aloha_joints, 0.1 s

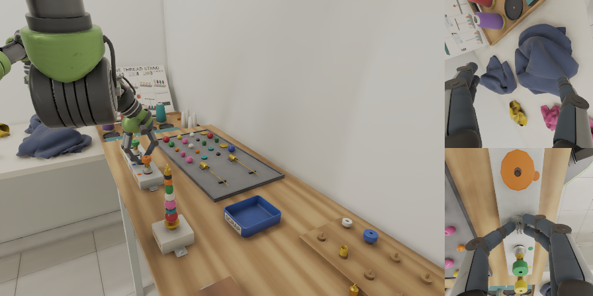R joints -40 2 85 -38 -77 -102, 439 -3 50, -2 1 -100, -84 54 2, 11, tips 0 -14 144, 12 14 146, -12 14 146. L joints 28 8 94 -6 -108 -8, 520 467 148, 49 27 -83, -80 -25 -55, 126, tips 0 75 145, 12 -74 147, -12 -74 147. Torso joints 812. Base. Camera -157 -542 419, 84 37 -40, 41 -91 1
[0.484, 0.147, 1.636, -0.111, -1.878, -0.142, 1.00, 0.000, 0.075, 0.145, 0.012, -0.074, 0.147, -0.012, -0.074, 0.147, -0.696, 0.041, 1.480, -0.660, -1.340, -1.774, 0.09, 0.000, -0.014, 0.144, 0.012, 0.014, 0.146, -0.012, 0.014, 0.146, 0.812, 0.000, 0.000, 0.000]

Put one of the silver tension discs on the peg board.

[0.483, 0.147, 1.635, -0.111, -1.878, -0.142, 1.00, 0.000, 0.075, 0.145, 0.012, -0.074, 0.147, -0.012, -0.074, 0.147, -0.695, 0.037, 1.492, -0.658, -1.348, -1.781, 0.00, 0.000, -0.009, 0.143, 0.012, 0.010, 0.145, -0.012, 0.010, 0.145, 0.812, 0.000, 0.000, 0.000]
